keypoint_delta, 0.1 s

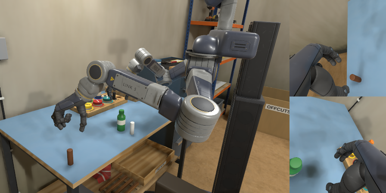R -108 359 982, 0 100 0, -100 0 -6, 59, tips 15 10 125, 24 84 126, 7 84 125, -10 40 66, -21 39 60. L -227 348 630, -1 100 0, 98 1 -18, 56, tips 15 -11 124, 24 -82 125, 7 -82 125, -10 -40 66, -21 -39 60. Base. Camera 501, 2 33 94, 100 -7 0

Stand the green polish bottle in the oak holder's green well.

R511500462504501502496500494t500500500i500500500m500500500r500500500l500500500 L500500500505501500496501501t500500500i500500500m500500500r500500500l500500500 B500500500
